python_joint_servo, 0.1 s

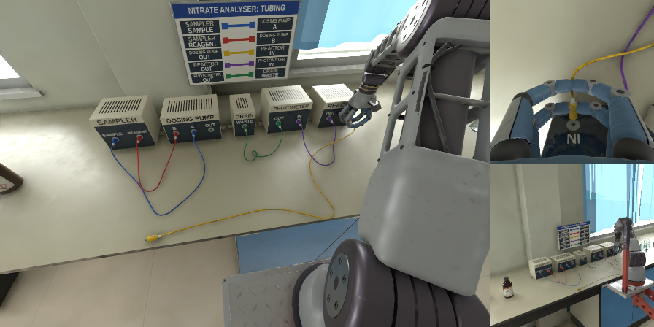R joints 32 54 68 -2 60 -122, 881 -371 45, -6 0 -100, -2 100 0, 0, tips 19 -6 132, 18 6 132, -18 12 129, -18 -11 130. Torso joints 370. Base. Head -9 49. Camera 304 178 538, 65 -10 -75, -15 -99 0
arm.servo_j([0.554, 0.946, 1.195, -0.035, 1.052, -2.123])
arm.gripper.move(0.000)
arm.move_thumb(0.019, -0.006, 0.132)
arm.move_index(0.018, 0.006, 0.132)
arm.move_middle(-0.018, 0.012, 0.129)
arm.move_ring(-0.018, -0.011, 0.130)
torso.move(0.370)
base.move(0.000, 0.000, 0.000)
head.move(-0.151, 0.850)

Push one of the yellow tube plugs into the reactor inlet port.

arm.servo_j([0.550, 0.960, 1.165, -0.034, 1.066, -2.119])
arm.move_thumb(0.019, 0.019, 0.106)
arm.move_index(0.018, -0.030, 0.092)
arm.move_middle(-0.018, -0.021, 0.098)
arm.move_ring(-0.018, 0.023, 0.098)
